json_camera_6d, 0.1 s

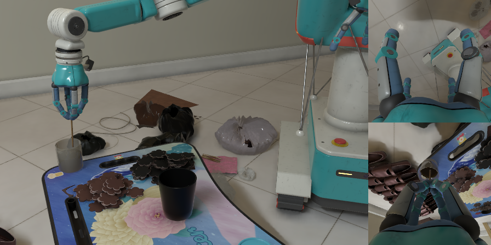R -273 -20 944, -6 94 34, 47 32 -82, 0, tips 0 -5 123, 5 0 123, 0 7 123, -8 0 123. L 385 -153 798, 0 91 42, -97 -10 23, 126, tips 0 73 123, 73 0 123, 0 -73 123, -73 0 123. Camera 769, 0 -91 -41
{"right": {"position": [-0.273, -0.020, 0.944], "rotation": [0.882, -0.112, 0.458, 0.468, 0.322, -0.823], "gripper": 0.000, "thumb": [0.000, -0.005, 0.123], "index": [0.005, 0.000, 0.123], "middle": [0.000, 0.007, 0.123], "ring": [-0.008, 0.000, 0.123]}, "left": {"position": [0.385, -0.153, 0.798], "rotation": [-0.248, 0.406, -0.880, -0.969, -0.102, 0.227], "gripper": 0.126, "thumb": [0.000, 0.073, 0.123], "index": [0.073, 0.000, 0.123], "middle": [0.000, -0.073, 0.123], "ring": [-0.073, 0.000, 0.123]}}

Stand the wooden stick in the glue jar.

{"right": {"position": [-0.273, 0.003, 0.954], "rotation": [0.882, -0.110, 0.458, 0.468, 0.323, -0.823], "gripper": 0.000, "thumb": [-0.001, 0.007, 0.116], "index": [-0.010, -0.001, 0.113], "middle": [-0.003, -0.010, 0.112], "ring": [0.009, -0.001, 0.113]}, "left": {"position": [0.385, -0.153, 0.798], "rotation": [-0.248, 0.406, -0.880, -0.969, -0.102, 0.227], "gripper": 0.126, "thumb": [0.000, 0.073, 0.123], "index": [0.073, 0.000, 0.123], "middle": [0.000, -0.073, 0.123], "ring": [-0.073, 0.000, 0.123]}}
